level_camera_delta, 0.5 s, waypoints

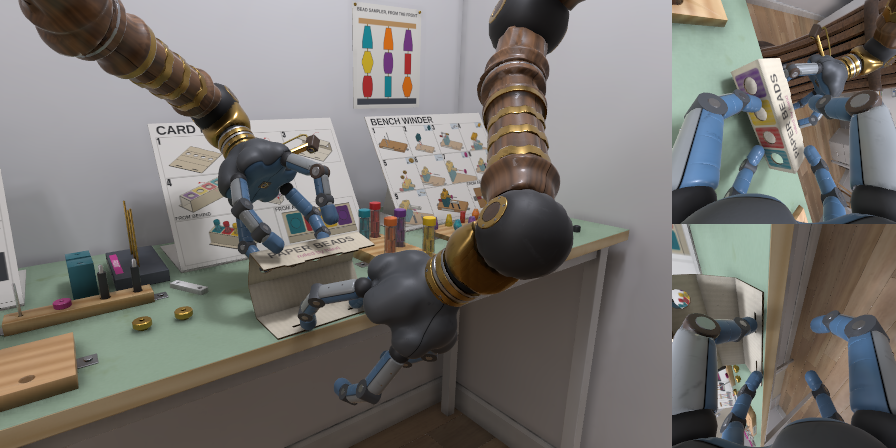R 15 300 526, -54 66 52, -18 52 -84, 107, tips 0 -63 179, 63 0 179, 0 63 179, -64 0 179. L -57 183 604, 52 67 -52, 69 -69 -20, 100, tips 0 60 179, 57 1 179, 0 -60 179, -60 0 179. Base. Camera 283, -1 25 97, 100 2 0

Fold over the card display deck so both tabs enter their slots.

R501510499497499496485t500506499i500500500m500500500r519510496 L502468496505490496499t500500500i502500500m500500500r500500500 B500500500
